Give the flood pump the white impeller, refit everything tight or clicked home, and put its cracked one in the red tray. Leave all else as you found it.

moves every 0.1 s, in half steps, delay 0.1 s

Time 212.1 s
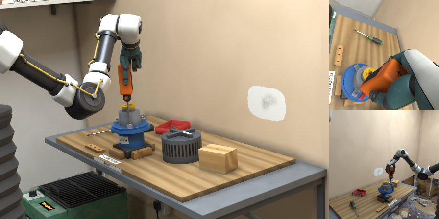C514 R462585719498600500488500599035t523521624i522572626m506569625r490543556l478542551e434585642

Rt497542483
R496488498
R496472498
R488462497500502500500t498542483
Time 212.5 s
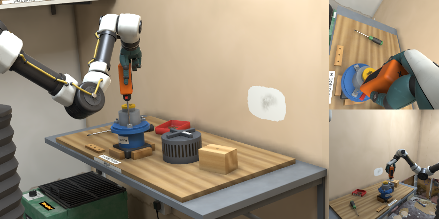C514 R462585719498600499487500599035t521521624i522572626m506570625r490543556l478542551e434585643

R472464494501508498500
R455476497501514498500
R439490508500522500500t500542483i499477493m499479491
R435498527500526500500
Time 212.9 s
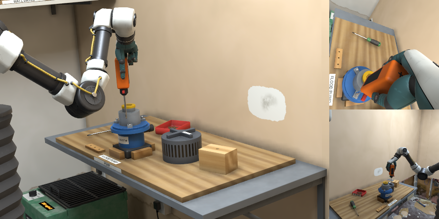C514 R457579718498600500494500600035t517521624i523571626m506571626r490543556l478542551e431587646

R442500546500528500500
R457498560500528500500
R474496567500528500500
R492496562500524500500
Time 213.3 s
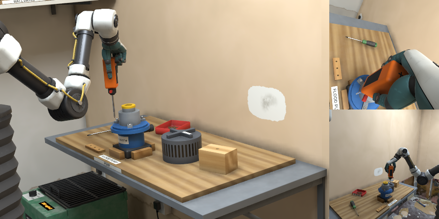C514 R447580726498600501511499599035t515521624i524571626m506571626r490543556l478542551e417590659

R506498549501520498500
R512498532499514497500
hold
hold
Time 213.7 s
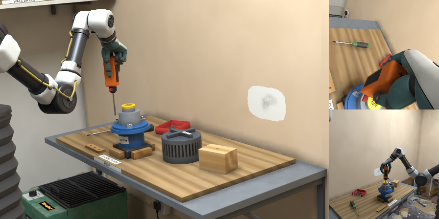C514 R448581737498600501526500597035t515521624i524571626m506571626r490543556l478542551e409587669

hold
hold
hold
R498500504
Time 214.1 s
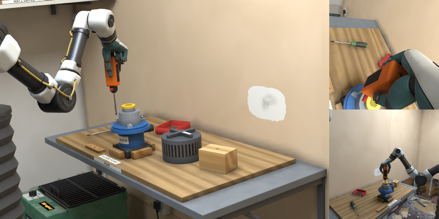C514 R448581737498600500526500597035t515521624i524571626m506571626r490543556l478542551e408587669

R499508506
R498518505
R496528500502502501500
R496532498
